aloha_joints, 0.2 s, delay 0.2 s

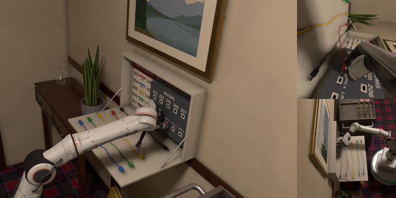R joints -9 16 62 34 74 -151, 729 287 103, 80 31 -52, -35 94 2, 13, tips 22 43 176, 21 91 178, 9 62 101, -14 56 88, -31 56 80. Torso joints 189. Base. Camera 298 -845 821, 27 86 -44, 96 -26 7
[-0.163, 0.277, 1.081, 0.598, 1.297, -2.637, 0.09, 0.022, 0.043, 0.176, 0.021, 0.091, 0.178, 0.009, 0.062, 0.101, -0.014, 0.056, 0.088, -0.031, 0.056, 0.080, 0.189, 0.000, 0.000, 0.000]

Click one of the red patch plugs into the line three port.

[-0.150, 0.167, 1.166, 0.580, 1.318, -2.614, 0.18, 0.022, 0.035, 0.176, 0.021, 0.099, 0.178, 0.009, 0.062, 0.105, -0.014, 0.057, 0.094, -0.030, 0.056, 0.084, 0.189, 0.000, 0.000, 0.000]
